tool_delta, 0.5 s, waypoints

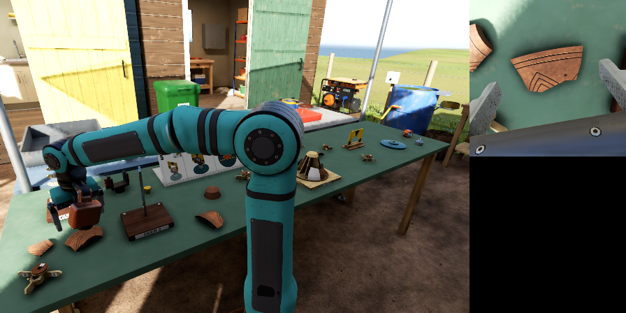R -457 513 644, -9 99 8, 67 0 74, 110. Base. Camera 599, 1 41 91, 100 -3 0

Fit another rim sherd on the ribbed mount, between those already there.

R474500557501502495501 B500500500
